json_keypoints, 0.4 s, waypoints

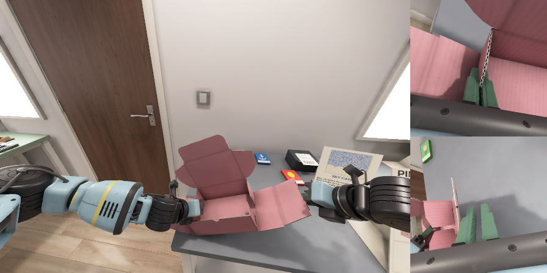R 538 -204 164, 56 35 -75, 2 -91 -42, 10. L 543 112 25, 64 -34 -69, 1 -90 44, 2. Base. Camera 205 19 530, 86 18 -47, 20 -98 0
{"right": {"points": [470.9, -246.2, 254.1, 537.6, -190.3, 170.2, 538.1, -217.4, 157.8]}, "left": {"points": [466.1, 152.8, 108.0, 542.7, 102.4, 29.8, 542.5, 122.5, 19.9]}, "base": [0.0, 0.0, 0.000]}

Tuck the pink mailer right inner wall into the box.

{"right": {"points": [470.3, -213.6, 224.0, 536.8, -147.9, 144.6, 537.9, -193.8, 123.6]}, "left": {"points": [466.7, 119.1, 113.0, 543.9, 96.1, 23.5, 543.8, 115.9, 20.6]}}
